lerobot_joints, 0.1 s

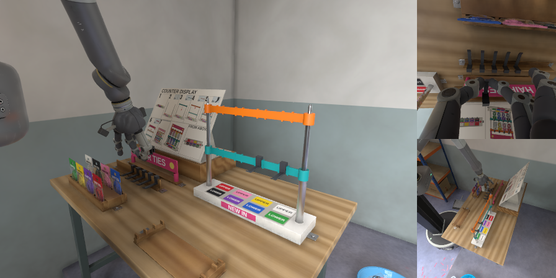R joints -22 50 -11 106 -6 11 -47, 649 94 120, 30 -7 -95, 44 90 7, 5, tips 0 -15 176, 30 97 175, 0 13 178, -30 97 175. Torso joints 869. Base. Camera -41 -343 375, 93 26 -25, 26 -96 -1
{"j1.pos": -21.7, "j2.pos": 49.6, "j3.pos": -10.9, "j4.pos": 106.2, "j5.pos": -5.9, "j6.pos": 10.5, "j7.pos": -47.0, "grip.pos": 3, "thumb_x.pos": 0.0, "thumb_y.pos": -15.0, "thumb_z.pos": 175.7, "index_x.pos": 30.3, "index_y.pos": 96.6, "index_z.pos": 175.3, "middle_x.pos": 0.0, "middle_y.pos": 13.3, "middle_z.pos": 178.2, "ring_x.pos": -30.3, "ring_y.pos": 96.8, "ring_z.pos": 175.3, "t1.pos": 869.0, "forward.pos": 0.0, "left.pos": 0.0, "turn_left.pos": 0.0}

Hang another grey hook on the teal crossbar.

{"j1.pos": -15.4, "j2.pos": 46.2, "j3.pos": -9.2, "j4.pos": 111.2, "j5.pos": -7.5, "j6.pos": 8.0, "j7.pos": -49.8, "grip.pos": 0, "thumb_x.pos": 0.0, "thumb_y.pos": -8.7, "thumb_z.pos": 173.8, "index_x.pos": 30.3, "index_y.pos": 94.9, "index_z.pos": 175.9, "middle_x.pos": 0.0, "middle_y.pos": 3.0, "middle_z.pos": 173.8, "ring_x.pos": -30.3, "ring_y.pos": 94.2, "ring_z.pos": 176.7, "t1.pos": 869.0, "forward.pos": 0.0, "left.pos": 0.0, "turn_left.pos": 0.0}
